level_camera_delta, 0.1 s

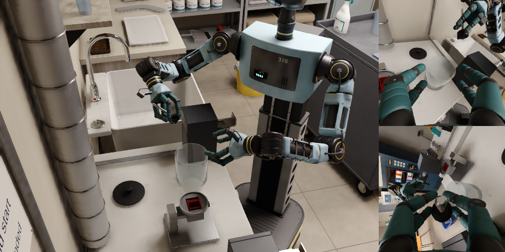R -76 836 1107, 42 51 -75, -52 81 27, 7, tips 19 -15 128, 19 9 126, -19 26 131, -19 -26 131. L 79 864 975, -75 46 48, 37 -31 88, 60, tips 19 38 131, 19 -38 131, -19 -38 131, -19 38 131. Base. Camera 1131, -1 62 78, 100 1 0

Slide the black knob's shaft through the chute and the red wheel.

R548514440516522466499t500500500i500500500m500482495r500519495 L500500500500500500501t500500500i500500500m500500500r500500500 B500500500
